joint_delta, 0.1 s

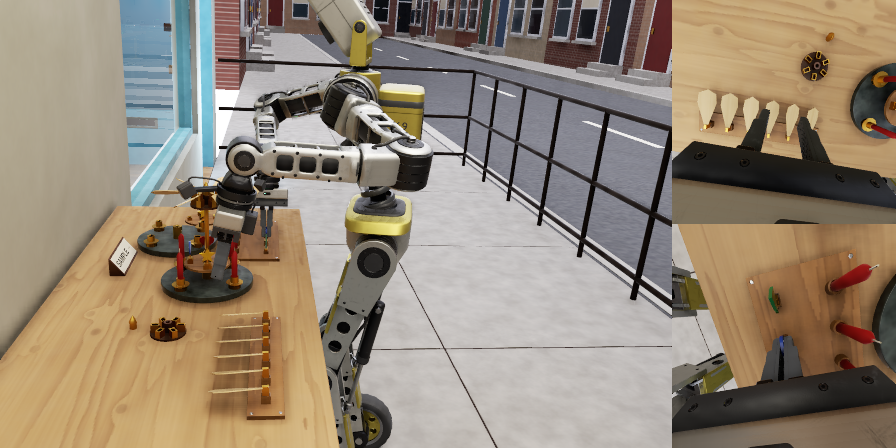R joints 73 13 -109 113 -115 64 2, 264 42 44, -5 20 -98, 97 23 0, 3. L joints 109 125 -106 108 -99 81 -4, 223 581 172, 21 4 -98, 18 -98 -1, 40. Torso joints 463. Base. Camera -89 1555 610, 10 -94 -33, -99 -13 5

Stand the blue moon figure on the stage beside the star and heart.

R513503512514515511504497 B500500500
